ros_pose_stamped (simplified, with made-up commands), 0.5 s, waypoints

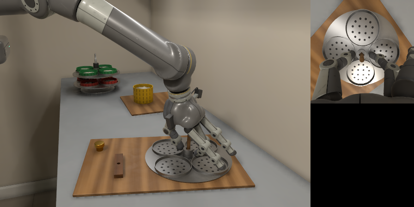R 646 -505 44, 25 12 -96, 44 -90 0, 39, tips 0 -32 176, 30 124 157, 0 30 178, -30 124 157. Base. Camera 277 -1125 434, 37 87 -33, 92 -39 -1
pose: {position: {x: 0.6459, y: -0.5052, z: 0.0438}, orientation: {x: -0.965, y: -0.224, z: -0.135, w: 0.031}}
gripper: {position: 0.0385}
thumb: {thumb_x: 0.0000, thumb_y: -0.0320, thumb_z: 0.1758}
index: {index_x: 0.0303, index_y: 0.1245, index_z: 0.1569}
middle: {middle_x: 0.0000, middle_y: 0.0299, middle_z: 0.1783}
ring: {ring_x: -0.0303, ring_y: 0.1242, ring_z: 0.1569}
base: {forward: 0.0000, left: 0.0000, turn_left: 0.000}

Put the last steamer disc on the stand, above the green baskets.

pose: {position: {x: 0.6459, y: -0.5053, z: 0.0425}, orientation: {x: -0.965, y: -0.224, z: -0.135, w: 0.031}}
gripper: {position: 0.0145}
thumb: {thumb_x: 0.0000, thumb_y: -0.0232, thumb_z: 0.1740}
index: {index_x: 0.0303, index_y: 0.1221, index_z: 0.1588}
middle: {middle_x: 0.0000, middle_y: 0.0164, middle_z: 0.1753}
ring: {ring_x: -0.0303, ring_y: 0.1228, ring_z: 0.1584}
